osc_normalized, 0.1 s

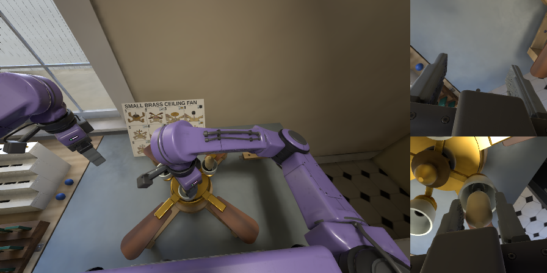R 300 34 255, 0 0 -100, -82 -58 0, 44. L 410 330 311, 0 0 -100, -70 -72 0, 81. Base. Camera 128 -7 671, 66 -6 -75, -9 -100 0

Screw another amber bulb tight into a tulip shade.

[0.005, -0.002, 0.002, 0.002, 0.003, 0.021, 0.50, 0.000, 0.000, 0.000, 0.000, 0.000, 0.000, -0.73, 0.000, 0.000, 0.000]
